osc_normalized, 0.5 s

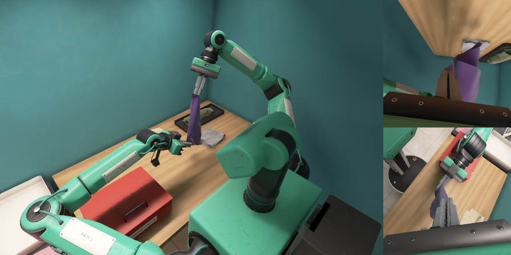R 487 -205 411, -13 53 -83, 73 63 29, 3. L 452 -129 201, -11 -85 -52, 99 -13 1, 2. Base. Camera -63 374 841, 56 -56 -61, -69 -72 3

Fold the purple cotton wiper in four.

[0.008, -0.074, -0.028, -0.039, 0.115, -0.422, 0.94, 0.018, 0.148, 0.085, 0.203, -0.081, 0.056, 0.95, 0.000, 0.000, 0.000]
